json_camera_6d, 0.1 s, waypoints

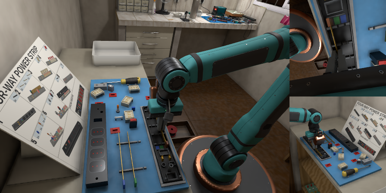R 61 113 645, -8 79 61, -98 6 -20, 5. Camera 514, 9 -79 -61
{"arm": {"position": [0.061, 0.113, 0.645], "rotation": [0.196, 0.615, -0.764, -0.978, 0.061, -0.202], "gripper": 0.005}}

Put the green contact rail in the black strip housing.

{"arm": {"position": [0.061, 0.100, 0.634], "rotation": [0.199, 0.609, -0.768, -0.977, 0.063, -0.204], "gripper": 0.007}}
